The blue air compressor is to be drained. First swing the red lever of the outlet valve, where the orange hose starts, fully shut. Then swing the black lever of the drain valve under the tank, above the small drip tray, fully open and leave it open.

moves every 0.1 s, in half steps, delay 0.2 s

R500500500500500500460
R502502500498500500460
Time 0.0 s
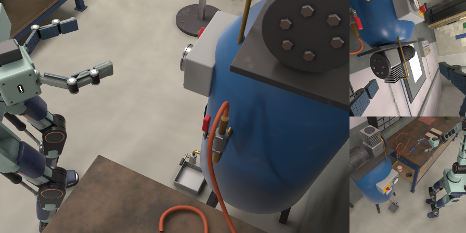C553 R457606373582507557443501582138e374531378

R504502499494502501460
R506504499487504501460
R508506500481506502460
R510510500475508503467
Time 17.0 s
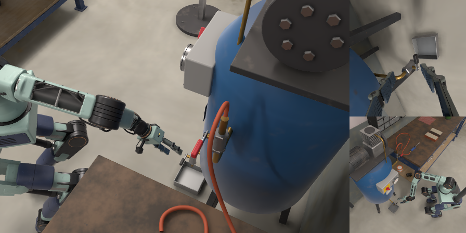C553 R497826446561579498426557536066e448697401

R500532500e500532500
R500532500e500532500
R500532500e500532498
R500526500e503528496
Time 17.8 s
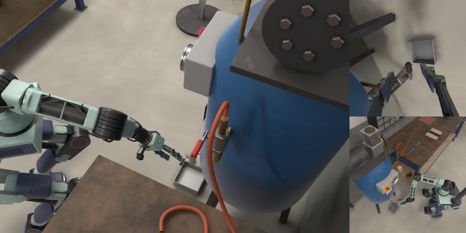C553 R497838446561579498426557536066e448709400

hold
hold
R502506500500500498480
R508512502499500496500
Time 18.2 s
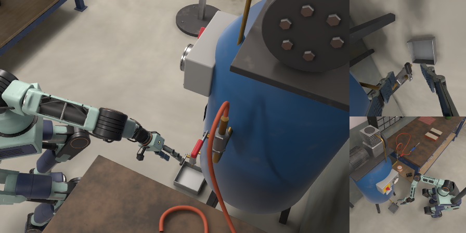C553 R497838446561579498426557536066e448709401

R514524501496500489500
R520532502495500485500
R524538503493500482500
R529536500491500482500
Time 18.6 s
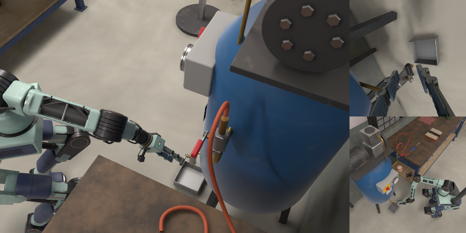C553 R499842447565576496430562535046e447713402

R525530499491500482500
R521522498493500484500
R514514501496500489500
R510508500497500493460
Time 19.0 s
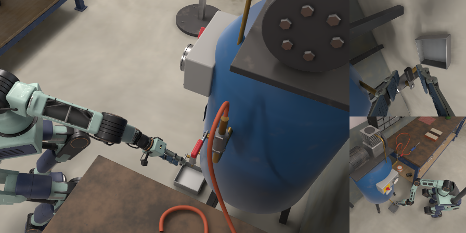C553 R505849447574566492438572531046e445725408

R504500499498500498460
R500496500500500500460
R500494500500500500462
hold
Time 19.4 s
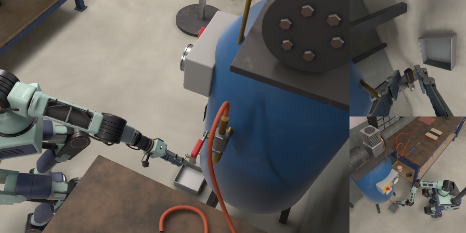C553 R507850446577563491442576530032e444730411

R504490499498500500500
R504486499494498501500
R506480499485494503500
R506474501477490503500
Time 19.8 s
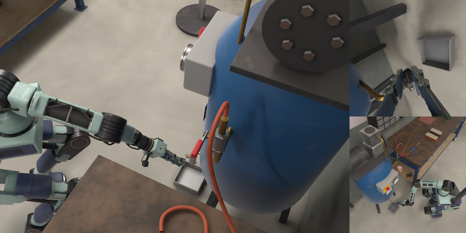C553 R506850447576564490440575529022e444729411

R507468504471484502500
R507468506470482498500
R509468508470480496500
R506462509470480496500
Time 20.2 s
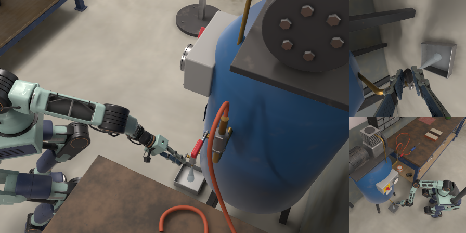C553 R507847447573566485434575509022e446724417

R506464509473478494500
R508468512475478493500
R508472512475478493500
R510472512475478495500
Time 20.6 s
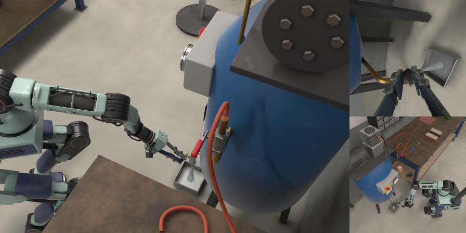C553 R507843449576563482434573481022e448719425

R510474512474476497500
R512474513476476497500
R511476515478476499500
R511476515477476501500
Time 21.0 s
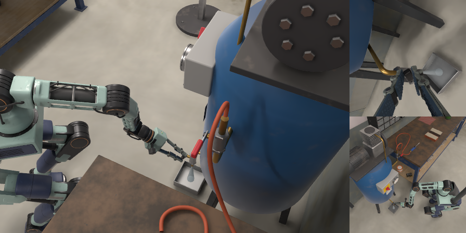C553 R508841451578561483439565455021e448717431

R513478517477476503500
R512478519478476506500
R514480521478476508500
R514480521478478510500
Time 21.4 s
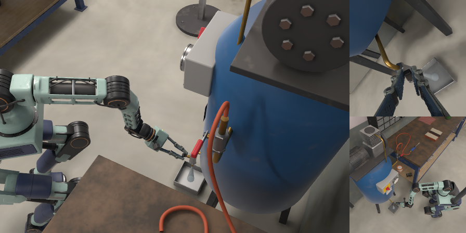C553 R509839453576563486447549431020e448711438

R514482521479480514500
R516484524478482518500
R516486524480486518500
R515488526480488518500
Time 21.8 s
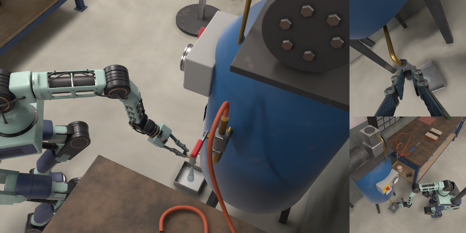C553 R511838455569571484453527416018e448704444

R515490526479492520500
R515492526479494520500e489500532
R514494523482496517500
R512496523485496511500
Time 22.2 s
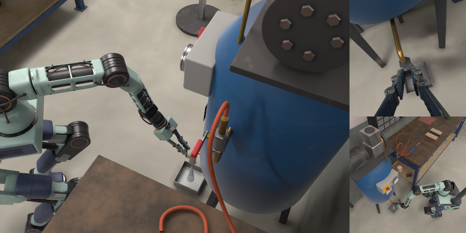C553 R513837459556579474455503411018e445702452

R510496520491496504500
R510496520493496503500
hold
R510496520500494500500
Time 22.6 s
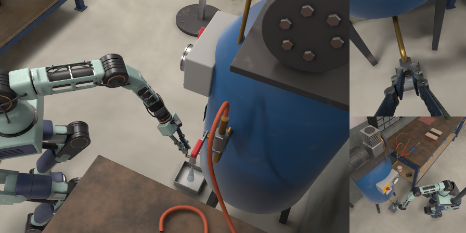C553 R513837459551580467454492411019e445704454

hold
hold
R509504516500496498531
R506502511500498500500
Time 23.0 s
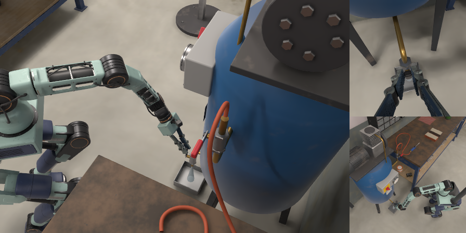C553 R513837459550580466454491411019e444705454

R501502504
R493500494502500500500
R487498495
R487486503
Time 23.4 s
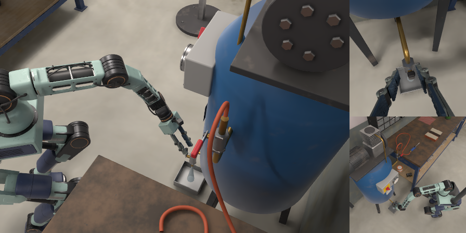C553 R514836460551580467455491411049e444706454

R479474512
R472458519
R463444523
R458434526
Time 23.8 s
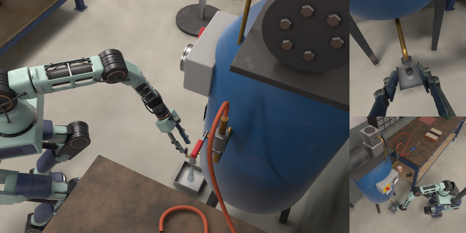C553 R510832462551580467455492411050e444701455

R462440525
R467450522498502502500
R477466514
R486480507
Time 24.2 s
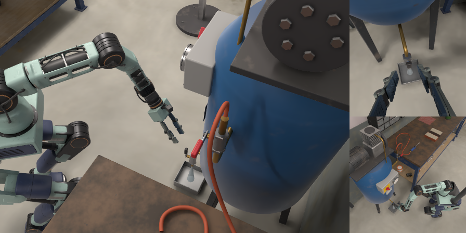C553 R502819467551580467455492411050e443686458

R495492503
R498498502
hold
hold
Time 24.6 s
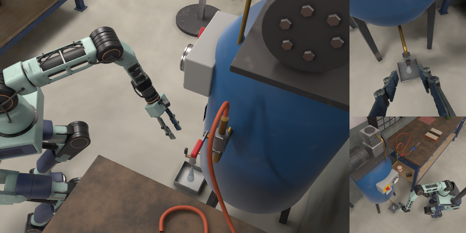C553 R499815469550580466454491411050e441681459

hold
hold
hold
hold
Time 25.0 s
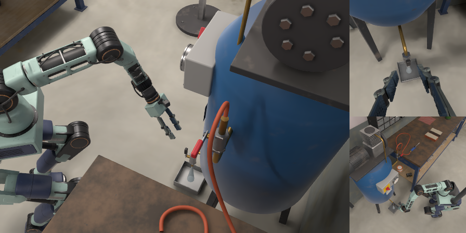C553 R499815469550580466454491412050e441681459

hold
hold
hold
hold
